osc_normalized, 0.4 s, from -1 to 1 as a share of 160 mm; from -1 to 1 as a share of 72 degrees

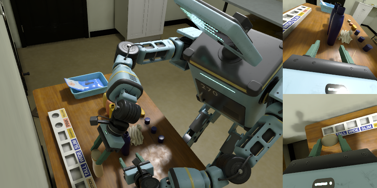R 704 -115 878, 51 -16 -84, -29 -96 0, 52. L 556 -98 744, -31 -90 -31, -95 32 0, 64. Base. Camera 989 350 1598, -56 -54 -62, -73 68 7

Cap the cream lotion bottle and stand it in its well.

[0.355, -0.046, -0.195, 0.003, -0.001, 0.014, 0.23, 0.000, 0.000, 0.000, 0.000, 0.000, 0.000, -0.17, 0.000, 0.000, 0.000]
